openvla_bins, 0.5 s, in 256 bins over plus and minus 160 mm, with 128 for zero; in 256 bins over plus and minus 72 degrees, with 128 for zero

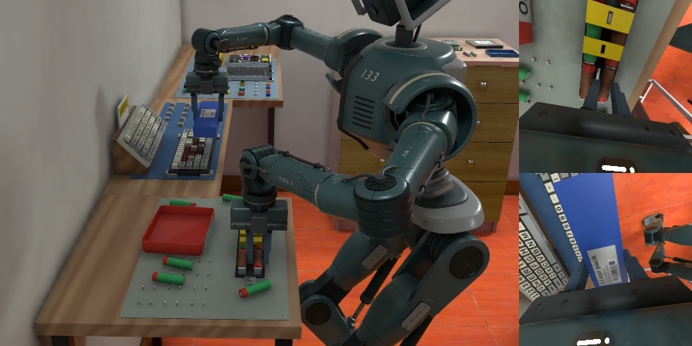R -141 -155 1764, -1 91 41, 100 1 0, 58. L -2 170 1301, -1 92 39, 100 2 0, 21. Base. Camera 711, 1 -91 -41

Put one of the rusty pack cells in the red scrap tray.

128 128 128 128 128 128 113 128 129 128 128 128 128 1 128 128 128
